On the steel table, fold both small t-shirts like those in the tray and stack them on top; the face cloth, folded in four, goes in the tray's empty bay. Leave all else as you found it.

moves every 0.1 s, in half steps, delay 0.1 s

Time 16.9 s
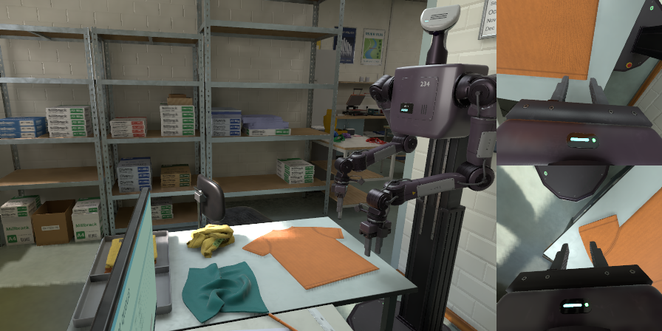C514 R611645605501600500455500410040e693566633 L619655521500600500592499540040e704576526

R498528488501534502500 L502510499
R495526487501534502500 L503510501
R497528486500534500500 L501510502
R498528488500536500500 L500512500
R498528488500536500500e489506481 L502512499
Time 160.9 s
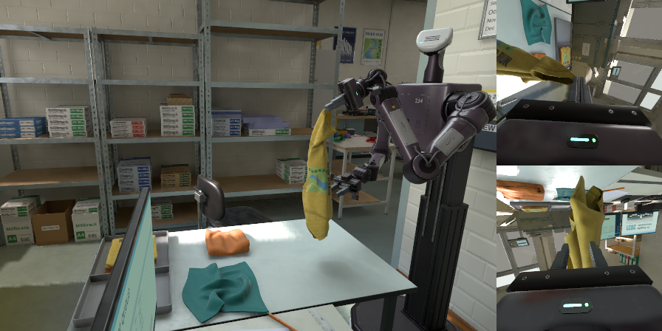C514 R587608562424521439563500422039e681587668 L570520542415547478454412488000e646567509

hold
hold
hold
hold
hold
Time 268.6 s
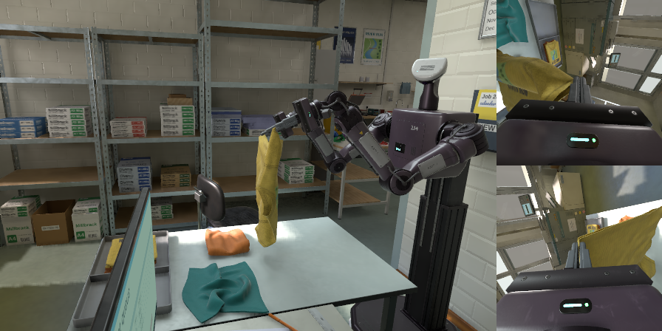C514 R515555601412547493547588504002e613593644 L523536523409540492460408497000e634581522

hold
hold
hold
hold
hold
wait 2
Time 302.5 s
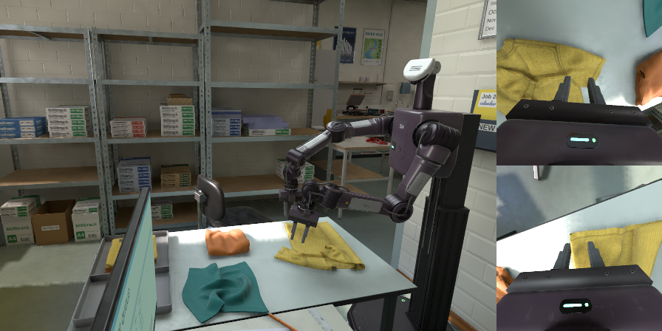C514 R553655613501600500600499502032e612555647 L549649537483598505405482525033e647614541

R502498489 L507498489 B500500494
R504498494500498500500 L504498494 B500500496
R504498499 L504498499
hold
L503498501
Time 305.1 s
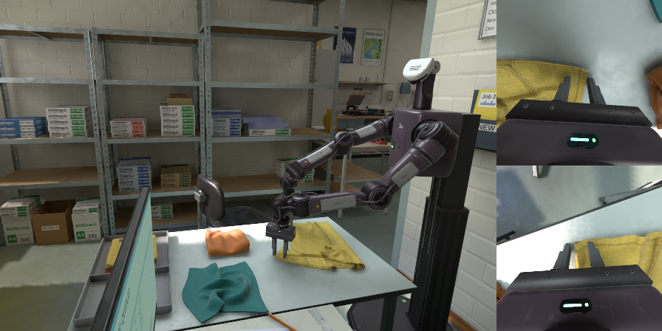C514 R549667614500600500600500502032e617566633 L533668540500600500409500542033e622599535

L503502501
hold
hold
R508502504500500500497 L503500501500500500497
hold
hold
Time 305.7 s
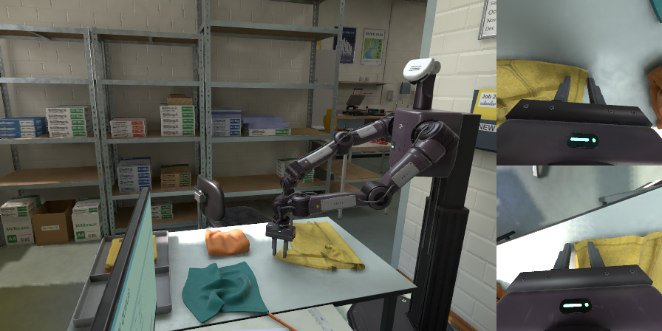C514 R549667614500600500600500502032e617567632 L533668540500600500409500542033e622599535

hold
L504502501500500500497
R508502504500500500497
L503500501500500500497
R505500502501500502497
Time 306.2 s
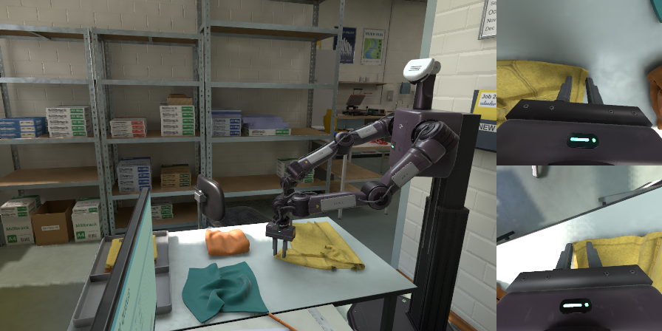C514 R550668614501600500600499502027e617567632 L533668539500600500409500542024e622599535

L503502503501500502497
R508502504500500500497
L505500502500500500497
R506502504498500501497
L503502501500500500497
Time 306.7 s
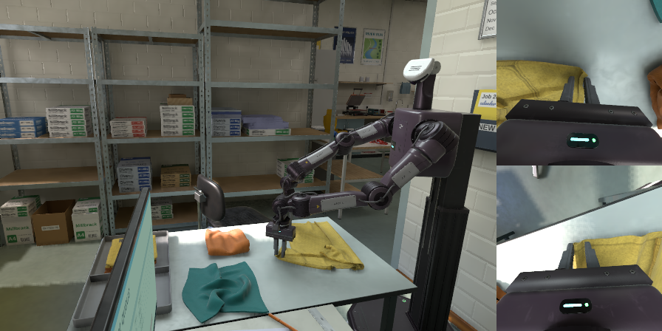C514 R550668614500600500600500502018e617567632 L533668539500600500409500542018e622599535

R506502504501500502497
L503500501500500500497
R507502502500500500497
L503502501501500502497
R507502502500500500497
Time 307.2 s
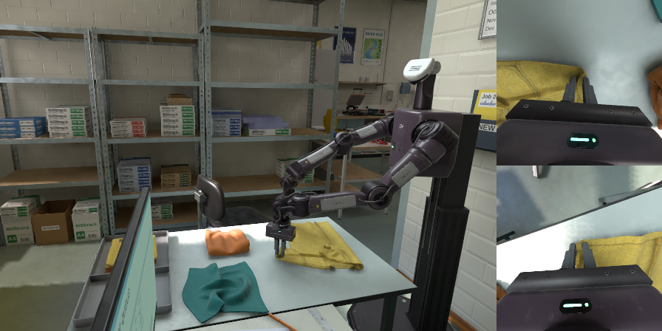C514 R550668614500600500600500502012e617567632 L533668539500600500409500542013e622599535

L503500503500500500497
R506502504499500503497
L503502501500500500497
R506502504500500500497
hold
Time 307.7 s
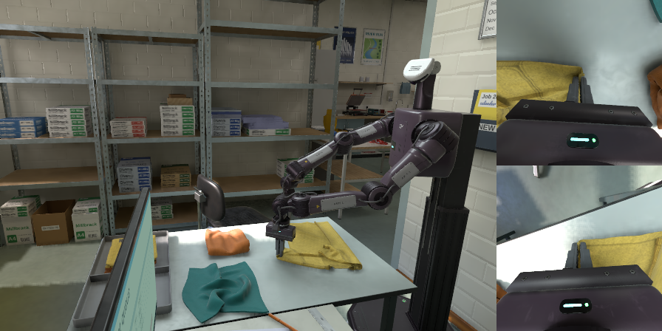C514 R549668614500600500600500502004e617566633 L533668540500600500409500542003e622599535

hold
hold
L503502501500500500508
R508502504500500500508
R510500503 L505498502
R510500503499500503500 L505496502499498503500
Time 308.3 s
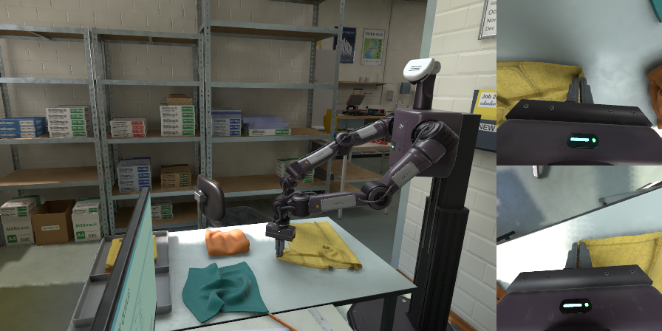C514 R549667614500600500600500503003e618567631 L533668540500600500409500542004e622599535

R510498505 L507490502499496504500
R512494504499500503500 L510484503501496504500
R512490504499500504500 L513478502499496504500
R512486504500500506500 L515472501500494506500
R514484503499500509500 L518468502500492506500
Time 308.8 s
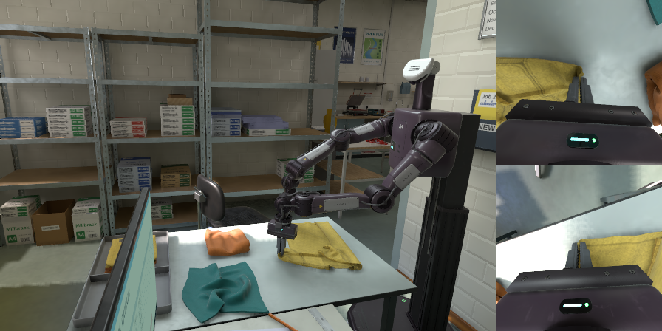C514 R550666614497600500600503503004e614562643 L535664539496600500408497539004e628604535

R513482502499500509500 L520464503501490508500
R513480502499500509500 L528460501500488511500
R517478500500500511500 L534458500500488511500
R520480503500500511500 L537458502500488511500
R520480501498500511500 L541460502500486511500
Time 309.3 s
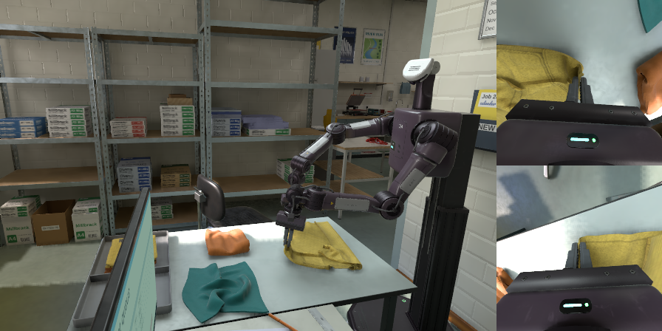C514 R554661614487599500599513503004e613556657 L542653539487599500405487529004e640612537

R522482501498500513500 L545462501500486513500
R522482501498500513500 L547466500500486513500
R524486502500500511500 L549470499502486510500
R524488502500498511500 L551474501502488510500
R524490502500498513500 L554478502500488513500
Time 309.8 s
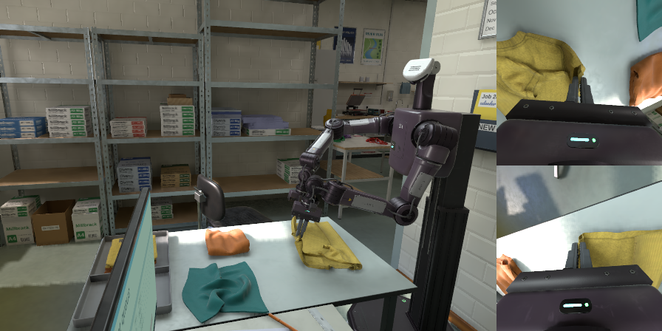C514 R559657614477597499597523502004e615553666 L553645539476597498404477517004e652617538

R526492501498500513500 L556484501500486513500
R526494501498500511500 L555490499500486511500
R526496501500500511500 L555494499500488511500
R526498501500500513500e504498511 L554500502500488513500
R526500501500500513500e503496514 L553504500500486513500
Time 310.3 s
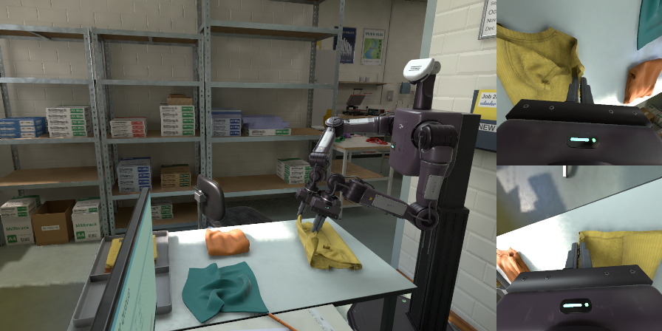C514 R566656614465594499594535503004e617551674 L569641539465593494407465504004e675620532

R526502501500500511500e503500509 L552508498500486513500
R525504499498500511500 L552512498500486513500
R523508500498500513500 L551516499500488513500
R522510503500500513500 L547522500500488511500
R522512501500498511500 L544526503502486510500
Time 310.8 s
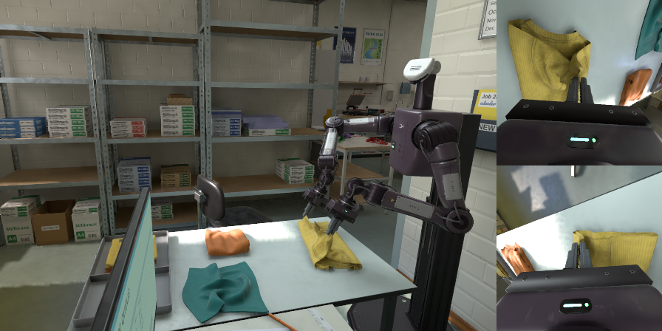C514 R572657614455589498589545503004e618552676 L582644538455589490411454493004e690615514

R519512500500498511500 L541530502502488512500
R517514500498500513500 L537532503500488513500e452418375
R516514503498500511500 L534534505500488513500e419418395
R514514503500500511500 L528534501500488511500e410430426
R511512502500500511500 L525532497501490508500e418454462
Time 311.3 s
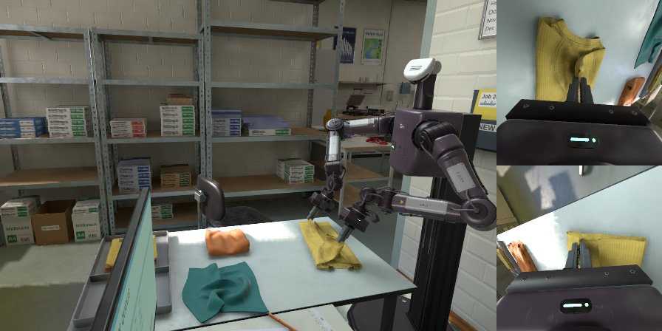C514 R577661614446584497584555503004e619555678 L592652539447583485419445482004e680594480

R511510500499500509500 L522528503500492506500e438482488
R509508501500500506500 L520524501499492504500e452496503
R507506502499500504500 L515520501499494504500e464502507
R505506502499500504500 L511516500499496504500e476508509
R503504501 L508510504
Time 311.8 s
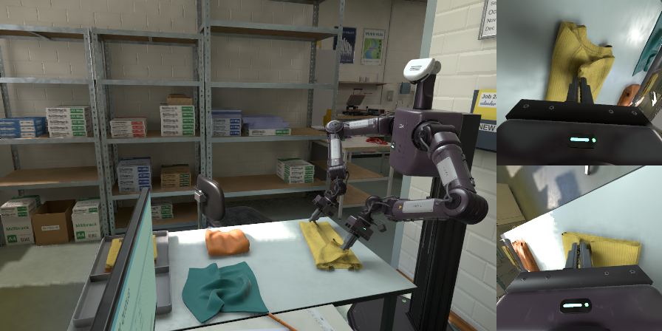C514 R579664614440580498580560503004e619557677 L597660538443580480424440475004e663587476

Re503508503 L505504502499498503500
hold
R503500501
hold
hold
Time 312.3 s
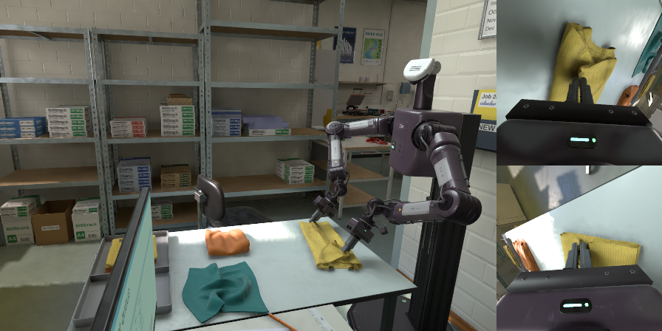C514 R579664614439579498579561503004e619559677 L597661538442579479426438474004e660588477

hold
hold
R501498502 L504498505
R501498504 L505498507
hold
hold
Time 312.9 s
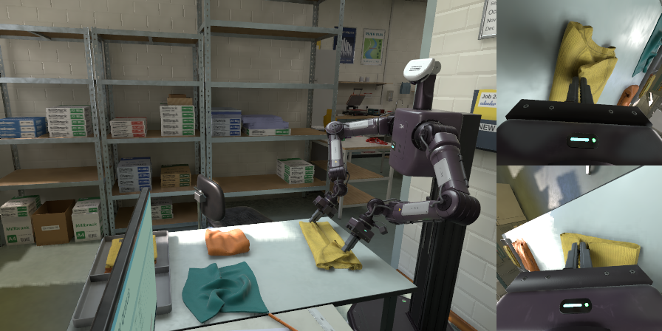C514 R579664614439579498579561503004e619559677 L598661538442579479426438474004e660588477

hold
R503498501501500502522 L501498504500500500522
hold
hold
hold
hold
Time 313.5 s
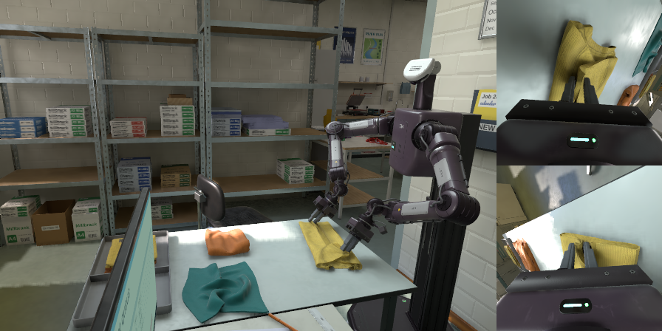C514 R579664614438579498578562503023e619559677 L597661539442579479426438474024e660589477

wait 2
R503500501 L503498501
R503498501 L503496501
R503496501 L503492501
R501492502 L503490503
R505486502 L506486504
R510480503 L511482507
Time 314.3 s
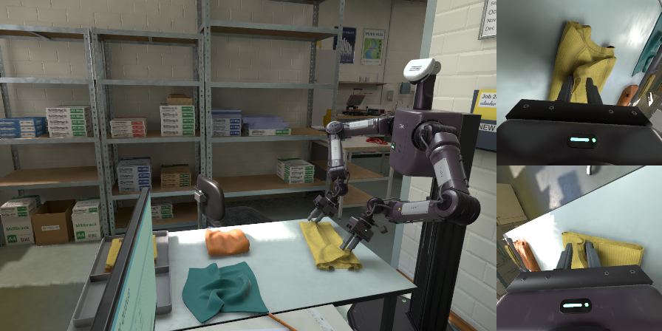C514 R579663614438579498579562503026e619558678 L597660538442579479426438474026e660588477

R518472502 L518474508
R524466502 L524468513
R523470504 L521472511502500499500
R515478505499500498500 L511484507505498496500e514486486
R510484505 L504490501507498495500e552476468
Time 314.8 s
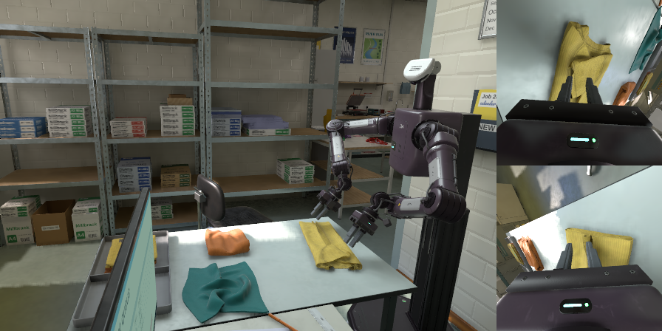C514 R584656615438579498579562503026e621556682 L602654541443580481425439473026e653586478

R508486504499502498500 L502490506507500495500e569488473
R506488506501502497500 L502488510509502495500e581504488
R507488508501502497500 L503488503508502497500e590510495
R506486511499502496500 L498488518511504496500e601534521
R505486515499502496500 L491488522513502495500
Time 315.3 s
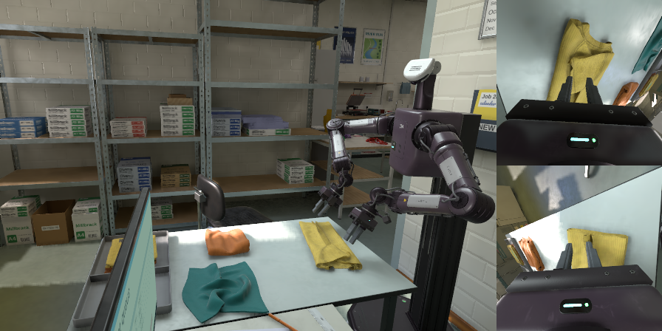C514 R586652616441580498580559502026e622555685 L601651542446583487422445469026e675588475

R506488517501502497500 L496492489509498495500
R506488517501502497500 L496492478506498494500
R505488515499502496500 L493492488509498495500
R504488518501504496500 L494494489509496495500
R504484528501504496500 L494494489509494490500
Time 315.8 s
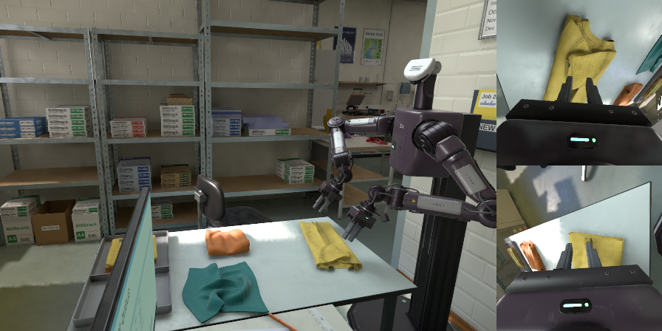C514 R587649620443582499582557501026e624553688 L600649541451587494419453464026e703601496

R505478537500504494500 L490492495512492487500
R507474542500504494500 L488490507514488484500
R507472555500504494500e532468542 L486488516511484483500
R505470566500506494500 L484488521508480480500e433532526
R504468575499506492500 L483490530507476478500
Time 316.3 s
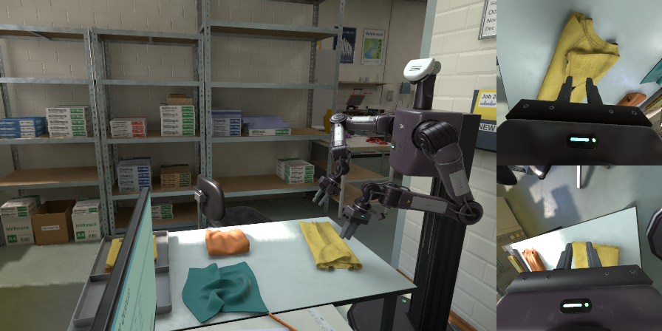C514 R588643631448585501585552497026e630548697 L596647541463593500418468452026e705613532

R504472575501506491500 L483490534508478480500
R504478563 L488494532507484485500
R502486542501504497500 L494496524505488490500
R503494520 L497498510
hold
